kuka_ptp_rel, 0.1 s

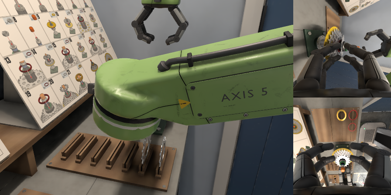R joints -2 -13 83 40 125 141 -53, 515 -182 177, 0 0 -100, -100 0 0, 35, tips 18 -26 130, 18 26 130, -18 26 131, -18 -26 131. L joints 1 -16 70 19 103 -93 104, 509 -33 114, 15 -94 -31, 5 -30 95, 7, tips 19 12 146, 18 -11 146, -18 -11 146, -18 12 145. Torso joints 788. Base. Camera 397 435 300, 22 -89 -41, -97 -24 2

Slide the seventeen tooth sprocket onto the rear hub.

R: GRIP(35.5)
L: PTP_REL {A1 0.52, A2 -0.15, A3 0.20, A4 -0.01, A5 0.14, A6 -0.64, A7 0.17}
L: GRIP(8.8)
